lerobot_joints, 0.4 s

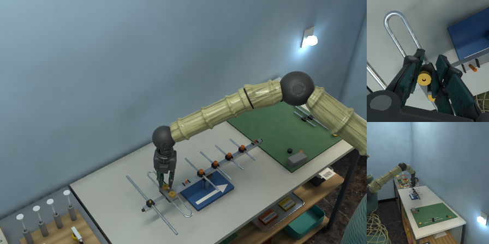R joints 119 -8 44 67 -40 -64 104, 835 200 949, 1 0 -100, -81 -59 0, 23. Torso joints 596. Base. Camera 50 966 2231, 50 -55 -67, -74 -67 0
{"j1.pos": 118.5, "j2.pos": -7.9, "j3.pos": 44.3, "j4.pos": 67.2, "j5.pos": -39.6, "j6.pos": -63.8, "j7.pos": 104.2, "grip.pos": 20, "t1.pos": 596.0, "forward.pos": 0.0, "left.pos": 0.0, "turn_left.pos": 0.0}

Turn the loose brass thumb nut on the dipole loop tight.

{"j1.pos": 121.0, "j2.pos": -9.4, "j3.pos": 40.8, "j4.pos": 68.9, "j5.pos": -34.6, "j6.pos": -61.7, "j7.pos": 123.5, "grip.pos": 12, "t1.pos": 596.3, "forward.pos": 0.0, "left.pos": 0.0, "turn_left.pos": 0.0}
